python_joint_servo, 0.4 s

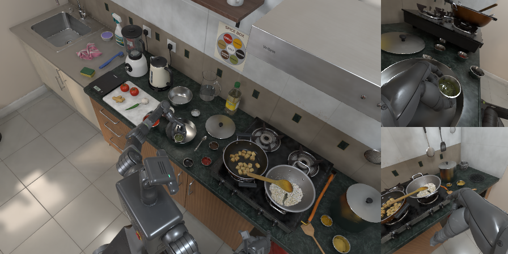R joints 3 63 60 141 89 -101 83, 300 -342 354, 40 58 -71, 82 -57 0, 72, tips 15 -12 123, 15 105 124, 6 44 75, -10 40 66, -22 39 60. L joints 36 47 -9 50 103 -102 -33, 427 398 45, -45 -65 -61, -82 57 0, 34, tips 16 -14 124, 15 -80 125, 6 -45 63, -10 -43 55, -22 -42 51. Torso joints 293. Base. Camera -150 -412 1499, 38 46 -80, 81 -58 5
right.servo_j([0.059, 1.105, 1.056, 2.468, 1.551, -1.757, 1.450])
right.gripper.move(0.072)
right.move_thumb(0.015, -0.012, 0.123)
right.move_index(0.015, 0.105, 0.124)
right.move_middle(0.006, 0.044, 0.075)
right.move_ring(-0.010, 0.040, 0.066)
right.move_little(-0.022, 0.039, 0.060)
left.servo_j([0.623, 0.822, -0.157, 0.867, 1.805, -1.776, -0.583])
left.gripper.move(0.034)
left.move_thumb(0.016, -0.014, 0.124)
left.move_index(0.015, -0.080, 0.125)
left.move_middle(0.006, -0.045, 0.063)
left.move_ring(-0.010, -0.043, 0.055)
left.move_little(-0.022, -0.042, 0.051)
torso.move(0.293)
base.move(0.000, 0.000, 0.000)

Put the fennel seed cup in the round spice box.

right.move_index(0.015, 0.106, 0.124)
right.move_ring(-0.010, 0.041, 0.066)
right.move_little(-0.021, 0.039, 0.060)
left.servo_j([0.631, 0.801, -0.170, 0.808, 1.783, -1.768, -0.638])
left.gripper.move(0.019)
left.move_thumb(0.017, -0.026, 0.123)
left.move_index(0.015, -0.068, 0.124)
left.move_ring(-0.010, -0.043, 0.056)
left.move_little(-0.021, -0.041, 0.051)
